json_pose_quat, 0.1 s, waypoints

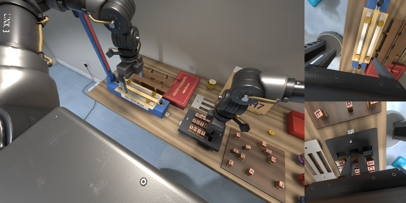R 471 -64 76, 0 0 -100, -100 1 0, 19. L 431 331 209, 0 0 -100, 100 -2 0, 110. Base. Camera 114 38 620, 52 31 -80, 51 -86 0
{"right": {"position": [0.471, -0.064, 0.076], "rotation": [0.001, -0.702, 0.712, -0.002], "gripper": 0.019}, "left": {"position": [0.431, 0.331, 0.209], "rotation": [0.000, -0.715, -0.699, 0.000], "gripper": 0.110}, "base": [0.000, 0.000, 0.000]}

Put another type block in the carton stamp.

{"right": {"position": [0.471, -0.064, 0.073], "rotation": [-0.001, -0.697, 0.717, -0.001], "gripper": 0.000}, "left": {"rotation": [0.000, -0.714, -0.700, 0.002]}, "base": [0.000, 0.000, -0.001]}
